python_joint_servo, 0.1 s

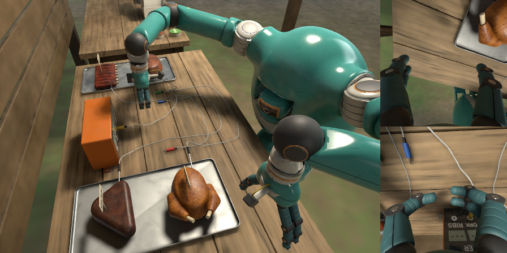R joints 102 82 -69 105 97 -89 -28, 510 -294 75, 5 -1 -100, 25 97 0, 24, tips 0 -21 129, 12 20 130, -12 20 131. L joints 106 88 -62 113 -74 98 -38, 450 288 140, 0 0 -100, 0 -100 0, 126, tips 0 75 145, 12 -74 147, -12 -74 147. Torso joints 401. Base. Camera 716 423 641, -36 -63 -69, -86 51 -1
right.servo_j([1.786, 1.431, -1.202, 1.832, 1.687, -1.555, -0.491])
right.gripper.move(0.024)
right.move_thumb(0.000, -0.021, 0.129)
right.move_index(0.012, 0.020, 0.130)
right.move_middle(-0.012, 0.020, 0.131)
left.servo_j([1.853, 1.536, -1.088, 1.975, -1.283, 1.705, -0.658])
left.gripper.move(0.126)
left.move_thumb(0.000, 0.075, 0.145)
left.move_index(0.012, -0.074, 0.147)
left.move_middle(-0.012, -0.074, 0.147)
torso.move(0.401)
base.move(0.000, 0.000, 0.000)

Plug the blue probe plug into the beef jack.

right.servo_j([1.725, 1.572, -1.182, 1.987, 1.710, -1.513, -0.482])
left.servo_j([1.853, 1.536, -1.088, 1.976, -1.284, 1.706, -0.657])
